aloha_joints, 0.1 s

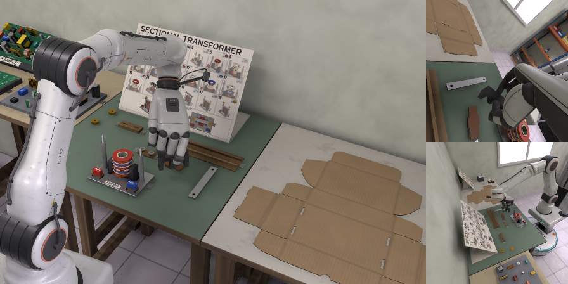R joints 7 22 92 -62 126 96, 491 -129 74, -9 10 -99, -84 -54 2, 8, tips 24 45 154, 25 86 156, 9 62 90, -14 59 81, -31 59 73. Torso joints 357. Base. Camera -479 -549 899, 77 24 -58, 33 -94 5
[0.120, 0.376, 1.607, -1.090, 2.193, 1.677, 0.06, 0.024, 0.045, 0.154, 0.025, 0.086, 0.156, 0.009, 0.062, 0.090, -0.014, 0.059, 0.081, -0.031, 0.059, 0.073, 0.357, 0.000, 0.000, 0.000]

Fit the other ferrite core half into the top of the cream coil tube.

[0.092, 0.402, 1.522, -1.104, 2.374, 1.699, 0.00, 0.025, 0.057, 0.149, 0.027, 0.073, 0.150, 0.009, 0.064, 0.089, -0.014, 0.061, 0.079, -0.031, 0.060, 0.072, 0.357, 0.000, 0.000, 0.000]
